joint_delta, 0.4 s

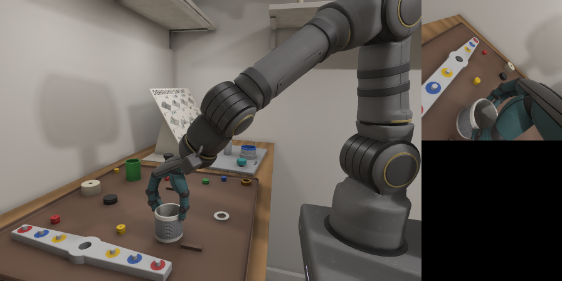R joints -22 4 12 122 -49 39 85, 432 162 62, 0 0 -100, 96 -29 0, 45, tips 13 10 105, 21 68 105, 6 68 105. Torso joints 475. Base. Camera 260 514 283, 26 -94 -23, -96 -27 3

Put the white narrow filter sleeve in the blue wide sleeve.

R537467471475569505378485t501511499i499494500m500495499 B500500500
